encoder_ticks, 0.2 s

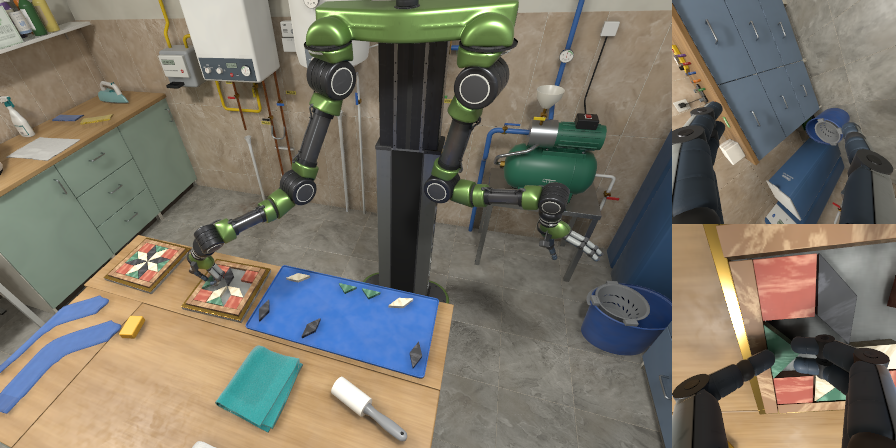R joints 36 23 67 -34 -66 -120, 511 -599 876, 1 0 -100, -3 100 0, 16, tips 0 -18 128, 12 15 131, -12 16 131. L joints 74 -18 124 -12 -100 -15, 156 584 952, 17 68 -71, -48 -58 -66, 126, tips 0 75 145, 12 -74 147, -12 -74 147. Torso joints 728. Base. Camera 1182 211 1874, -70 -30 -65, -32 94 -9
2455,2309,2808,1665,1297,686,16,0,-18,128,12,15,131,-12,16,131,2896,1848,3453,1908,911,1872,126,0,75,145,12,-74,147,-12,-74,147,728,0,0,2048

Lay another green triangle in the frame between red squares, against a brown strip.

2455,2308,2811,1666,1295,685,1,0,-14,126,12,12,130,-12,13,129,2896,1848,3453,1908,911,1872,126,0,75,145,12,-74,147,-12,-74,147,728,0,0,2048
